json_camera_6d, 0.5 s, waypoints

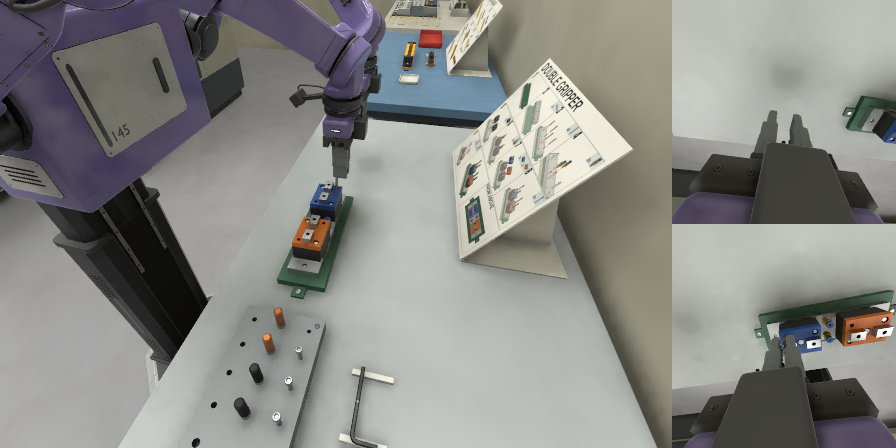R 11 -111 636, 0 73 68, -23 66 -71, 8. L 58 -262 796, 0 73 68, -27 65 -71, 21. Base. Camera 471, 0 -73 -68
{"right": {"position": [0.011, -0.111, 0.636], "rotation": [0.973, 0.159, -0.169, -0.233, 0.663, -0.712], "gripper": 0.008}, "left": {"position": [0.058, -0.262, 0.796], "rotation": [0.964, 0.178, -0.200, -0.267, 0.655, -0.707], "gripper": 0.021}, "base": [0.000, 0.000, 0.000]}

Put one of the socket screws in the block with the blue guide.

{"right": {"position": [0.011, -0.086, 0.659], "rotation": [0.975, 0.149, -0.163, -0.221, 0.659, -0.719], "gripper": 0.000}, "left": {"position": [0.058, -0.261, 0.796], "rotation": [0.964, 0.178, -0.199, -0.267, 0.655, -0.707], "gripper": 0.021}, "base": [0.000, 0.000, 0.000]}
